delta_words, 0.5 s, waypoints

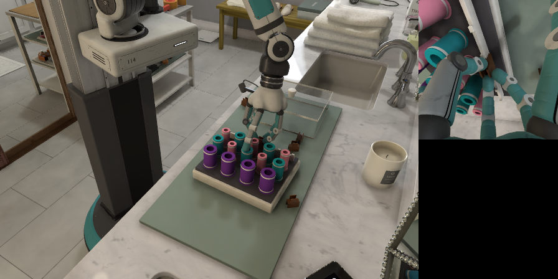R 149 583 742, -10 97 -24, 97 4 -24, 14, tips 0 -16 146, 101 -33 138, 8 11 145, -9 13 146, -101 -33 138. Base. Camera 672, 0 62 78, 100 0 0

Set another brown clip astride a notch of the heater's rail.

R right 9 up 27 away 18 tipaway 1 ccw 1 open 11t500495501i510496492m503505501r498503500l491497492
